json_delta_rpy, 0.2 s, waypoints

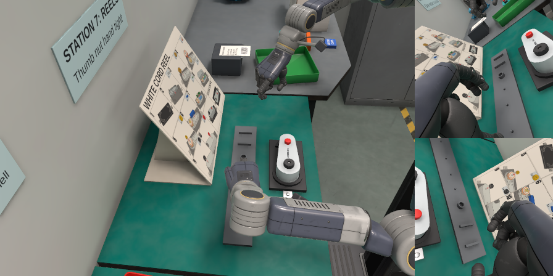R 384 -172 162, 0 0 -100, 71 70 0, 31, tips 15 15 108, 16 79 109, 6 43 74, -10 40 66, -21 39 60. L 452 165 122, 4 -34 -94, -9 94 -34, 65, tips 15 -7 125, 24 -87 126, 7 -86 125, -10 -40 66, -21 -39 60. Base. Camera 459 691 794, 12 -72 -69, -99 -11 -6

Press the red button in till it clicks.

{"done": true}
